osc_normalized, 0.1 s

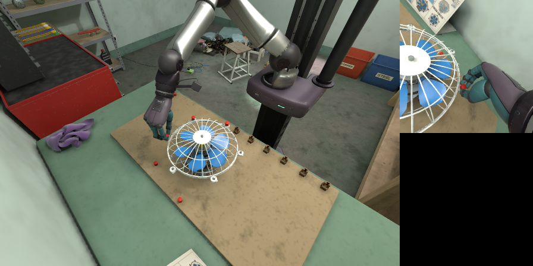R 598 -122 146, 1 0 -100, 94 33 1, 8, tips 15 33 124, 24 57 126, 6 55 126, -10 43 56, -22 42 51. Base. Camera 795 263 626, -45 -48 -76, -70 71 -3

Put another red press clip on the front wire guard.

[0.000, 0.000, 0.000, 0.000, 0.000, 0.000, 0.71, -0.001, -0.015, 0.001, 0.000, 0.015, 0.001, 0.000, 0.015, 0.002, 0.000, 0.000, 0.000, 0.000, 0.000, 0.000, 0.000, 0.000, 0.000]
